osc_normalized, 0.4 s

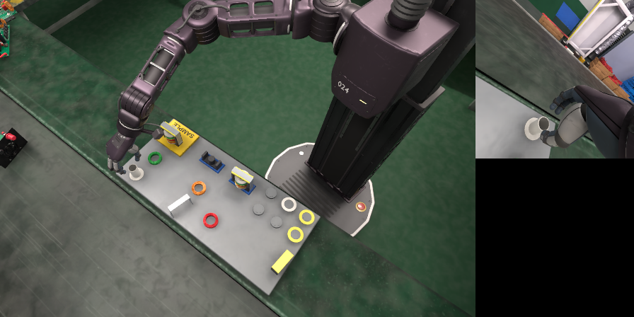R 637 -308 835, 0 0 -100, 100 4 -1, 37, tips 12 14 104, 20 64 105, 5 64 105, -8 34 55, -18 33 50. Base. Camera 675 208 1617, -31 -37 -87, -76 65 0

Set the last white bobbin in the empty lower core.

[-0.003, 0.007, -0.042, 0.000, 0.000, 0.000, 0.09, 0.000, 0.000, 0.000, 0.000, 0.000, 0.000, 0.000, 0.000, 0.000, 0.000, 0.000, 0.000, 0.000, 0.000, 0.000, 0.000, 0.000, 0.000]
